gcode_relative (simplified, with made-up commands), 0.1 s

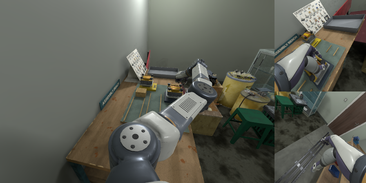R 624 1 274, 0 0 -100, 100 0 0, 96, tips 15 -12 123, 21 106 124, 4 106 125, -13 107 122, -28 104 102. L 499 836 146, 22 22 -95, 61 -79 -4, 15, tips 15 -26 124, 15 -68 125, 7 -43 74, -10 -40 66, -21 -39 60. Base. Head 83 31. Camera 61 89 552, 10 85 -52, 99 -12 0

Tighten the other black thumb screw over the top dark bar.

T2 G91 G1 X0.0 Y0.0 Z0.0 A0.0 B0.0 C0.0 S15.3
